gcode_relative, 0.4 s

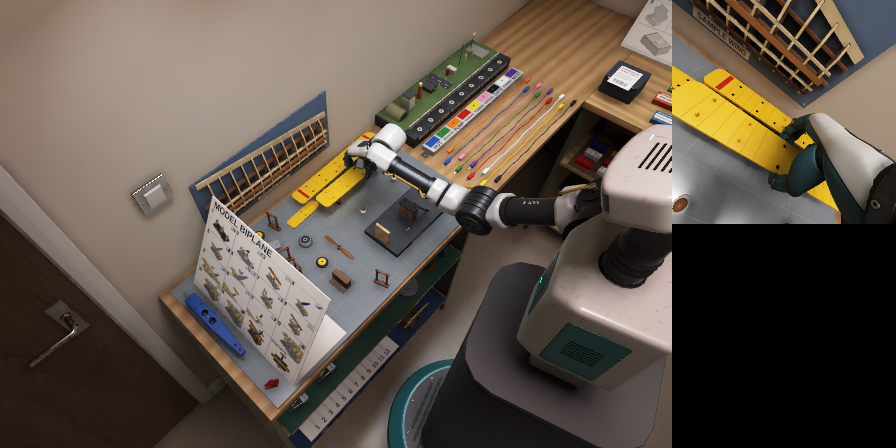R 633 -371 926, -1 -1 -100, 96 -26 -1, 51, tips 14 15 124, 23 80 125, 6 81 125, -10 41 56, -22 41 51. Base. Camera 176 503 2071, 30 -48 -82, -87 -49 -4

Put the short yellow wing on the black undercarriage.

G91 G1 X-54.8 Y17.1 Z52.6 A0.4 B0.1 C0.4 S36.1
M100 (ring) 0.4 1.7 -0.4
